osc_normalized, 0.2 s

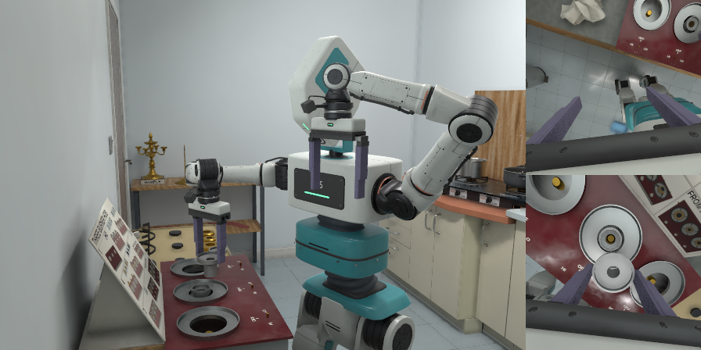R 398 -191 165, -1 -1 -100, 21 -98 1, 79. L 287 200 415, 0 1 -100, 0 -100 -1, 128. Base. Camera 1086 923 638, -61 -77 -18, -78 62 -1

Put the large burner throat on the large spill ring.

[0.163, 0.243, 0.005, 0.000, 0.000, 0.000, -0.15, 0.000, 0.000, 0.000, 0.000, 0.000, 0.000, -1.00, 0.000, 0.000, 0.000]
